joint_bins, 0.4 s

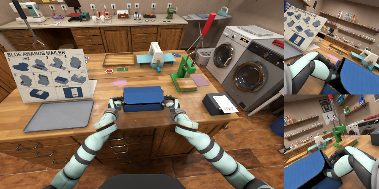R joints 15 30 -33 122 0 -64 142, 498 -114 90, 63 68 -38, 74 -68 1, 25, tips 13 21 105, 18 58 105, 3 58 105. L joints 12 16 -28 119 -6 -66 135, 506 104 87, 69 -61 -38, -66 -75 0, 6, tips 14 -26 106, 19 -46 107, 3 -44 105. Torso joints 291. Base. Head 0 42. Camera 115 0 540, 69 0 -73, 0 -100 0

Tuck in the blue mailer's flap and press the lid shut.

140 158 136 148 192 94 109 78 128 128 128 128 128 128 128 128 128 128 128 128 127 128 128 128 0 128 128 128 128 128 128 128 128 128 128 128 128 128 128 128
